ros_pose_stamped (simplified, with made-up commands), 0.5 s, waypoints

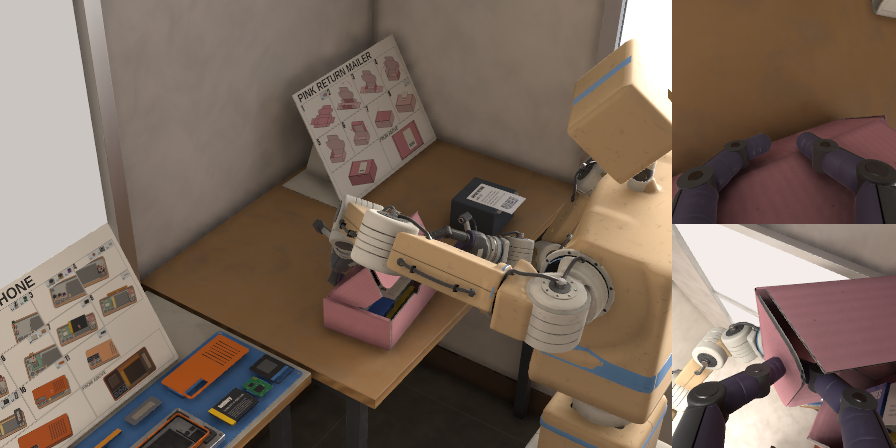R 453 -63 945, 58 75 33, 47 2 -88, 0, tips 0 -6 144, 0 10 147. L 574 25 874, 34 -45 -82, -13 -89 44, 20, tips 0 18 145, 0 -18 146. Base. Camera -371 1386 2135, 48 -67 -57, -81 -58 0
right_pose: {position: {x: 0.4525, y: -0.0626, z: 0.9451}, orientation: {x: -0.574, y: 0.084, z: -0.400, w: 0.709}}
right_gripper: {position: 0.0000}
right_thumb: {thumb_x: 0.0000, thumb_y: -0.0062, thumb_z: 0.1443}
right_index: {index_x: 0.0000, index_y: 0.0096, index_z: 0.1466}
left_pose: {position: {x: 0.5744, y: 0.0249, z: 0.8745}, orientation: {x: 0.955, y: -0.021, z: 0.184, w: 0.233}}
left_gripper: {position: 0.0197}
left_thumb: {thumb_x: 0.0000, thumb_y: 0.0181, thumb_z: 0.1454}
left_index: {index_x: 0.0000, index_y: -0.0182, index_z: 0.1463}
base: {forward: 0.0000, left: 0.0000, turn_left: 0.000}

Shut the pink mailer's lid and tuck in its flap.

right_pose: {position: {x: 0.4540, y: -0.0619, z: 0.9439}, orientation: {x: -0.576, y: 0.087, z: -0.398, w: 0.709}}
right_gripper: {position: 0.0740}
right_thumb: {thumb_x: 0.0000, thumb_y: -0.0561, thumb_z: 0.1429}
right_index: {index_x: 0.0000, index_y: 0.0457, index_z: 0.1464}
left_pose: {position: {x: 0.5717, y: 0.0232, z: 0.8734}, orientation: {x: 0.955, y: -0.020, z: 0.181, w: 0.234}}
left_gripper: {position: 0.0230}
left_thumb: {thumb_x: 0.0000, thumb_y: 0.0216, thumb_z: 0.1460}
left_index: {index_x: 0.0000, index_y: -0.0187, index_z: 0.1465}
base: {forward: -0.0002, left: 0.0000, turn_left: -0.001}
